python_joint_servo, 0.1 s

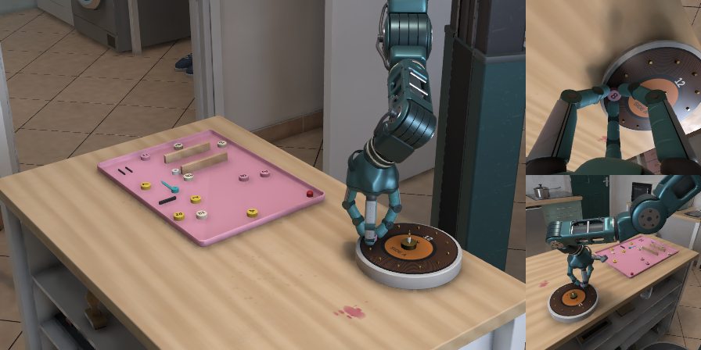R joints -74 37 46 -34 -105 -59, 260 415 46, 0 0 -100, -65 76 0, 18, tips 0 -15 153, 15 9 153, -17 10 152. Torso joints 761. Base. Camera 684 1746 860, -15 -88 -45, -98 18 -2
arm.servo_j([-1.293, 0.643, 0.807, -0.591, -1.833, -1.034])
arm.gripper.move(0.018)
arm.move_thumb(0.000, -0.015, 0.153)
arm.move_index(0.015, 0.009, 0.153)
arm.move_middle(-0.017, 0.010, 0.152)
torso.move(0.761)
base.move(0.000, 0.000, 0.000)

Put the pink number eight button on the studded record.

arm.servo_j([-1.293, 0.640, 0.820, -0.593, -1.842, -1.040])
arm.gripper.move(0.020)
arm.move_thumb(0.000, -0.016, 0.152)
arm.move_index(0.016, 0.010, 0.153)
arm.move_middle(-0.018, 0.011, 0.152)
